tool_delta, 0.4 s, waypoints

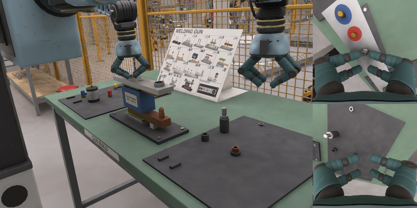R 253 216 663, 0 100 0, 81 0 -59, 18, tips 19 -17 109, 19 17 109, -19 17 109, -19 -16 109. L -104 233 930, 0 100 0, 99 0 12, 12, tips 19 14 109, 19 -14 109, -19 -14 109, -19 13 109. Base. Camera 381, -3 33 94, 100 9 0

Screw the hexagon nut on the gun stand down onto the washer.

R500500500500500500501t500500500i500500500m500500500r500500500 L510516500500500372499t500500500i500499500m500500500r500500500 B500500500
